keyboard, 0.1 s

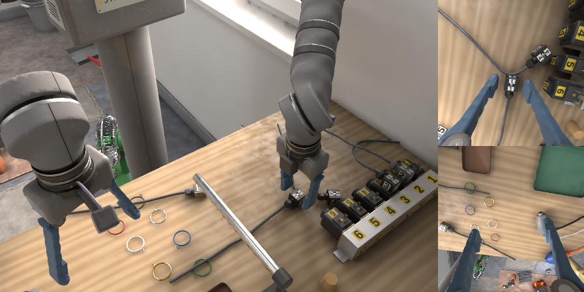R -189 489 290, 0 100 0, -60 0 -80, 124. L 176 629 493, 11 99 8, 61 0 -79, 50. Camera 665, 0 70 71, 100 0 0

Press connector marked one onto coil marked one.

L> f1
